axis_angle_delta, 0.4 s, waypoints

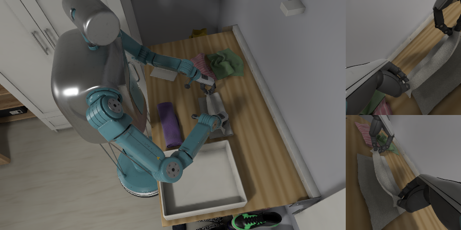R 494 -143 851, 3 4 -100, 85 52 5, 1, tips 15 41 123, 21 58 125, 4 56 124. L 494 79 850, 4 -5 -100, -98 18 -5, 0, tips 17 -43 122, 23 -58 125, 4 -54 123. Base. Camera 252 -715 1915, 2 55 -84, 98 -19 -11

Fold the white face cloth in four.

right position: -0.2 0.0 -0.3; rotation: 0.62 0.78 0.05 0.5; gripper: 0.0; thumb: 0.2 2.0 -0.8; index: 0.0 -1.4 -0.6; middle: 0.0 -0.6 -0.2
left position: -0.3 0.0 -0.2; rotation: 0.16 0.87 -0.46 0.1; thumb: 0.1 -1.7 -0.7; index: -0.3 1.4 -0.5; middle: 0.0 0.4 -0.2
base: 0.0 0.0 0.0
